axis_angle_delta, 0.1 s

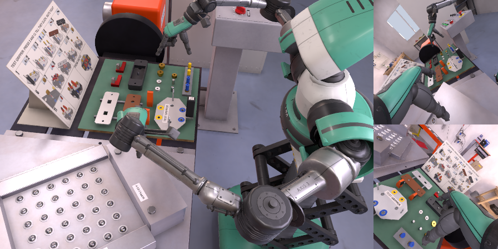R 497 -320 196, 0 1 -100, 98 18 0, 72, tips 15 -12 123, 15 105 124, 6 43 74, -10 40 66, -21 39 60. L 570 114 217, 1 -22 -98, -4 98 -22, 96, tips 15 12 123, 23 -106 124, 6 -106 125, -10 -40 66, -21 -39 60. Base. Camera 480 752 951, -4 -68 -73, -100 -2 7

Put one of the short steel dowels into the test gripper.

right position: 0.2 0.7 -0.1; rotation: -0.56 -0.20 0.80 1.9; gripper: 7.2; thumb: 0.0 0.0 0.0; index: 0.0 0.0 0.0; middle: 0.0 0.0 0.0; ring: 0.0 0.0 0.0; little: 0.0 0.0 0.0
left position: 0.0 0.0 0.1; thumb: 0.0 0.0 0.0; index: 0.0 0.0 0.0; ring: 0.0 0.0 0.0; little: 0.0 0.0 0.0
base: 0.0 0.0 0.0
